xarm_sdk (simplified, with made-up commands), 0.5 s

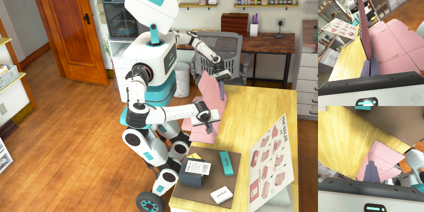R 386 -174 844, 4 57 -82, -94 -25 -22, 0. L 395 110 832, 23 -85 -47, -90 0 -44, 2. Base. Camera 641 -1372 1846, -33 75 -57, 94 33 -11
right.set_servo_cartesian([386.3, -173.7, 844.2, -164.8, 31.4, -67.1])
right.set_gripper_position(0)
left.set_servo_cartesian([395.0, 110.1, 831.7, -136.5, -49.9, -126.1])
left.set_gripper_position(15)
base.move(0.0, 0.0, 0.0)

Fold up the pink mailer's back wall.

right.set_servo_cartesian([418.0, -201.2, 845.2, -169.9, 37.6, -81.3])
left.set_servo_cartesian([379.0, 110.2, 819.7, -115.4, -35.3, -140.7])
left.set_gripper_position(2)
base.move(-0.1, 0.0, 0.0)
